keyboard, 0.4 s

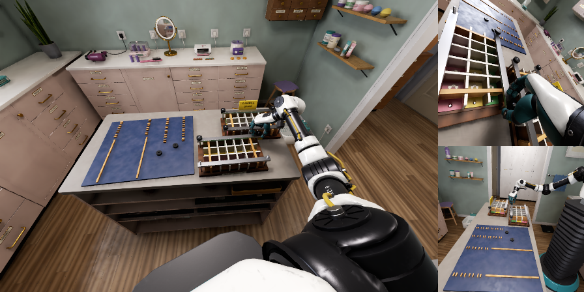R 202 572 593, -2 100 1, -88 -2 47, 34, tips 16 23 125, 24 72 125, 6 71 125, -10 40 66, -21 39 60. Base. Head -26 48. Camera 674, 0 75 67, 100 0 0

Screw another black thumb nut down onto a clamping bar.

> d5 f1 w10 thumb -2 0 0
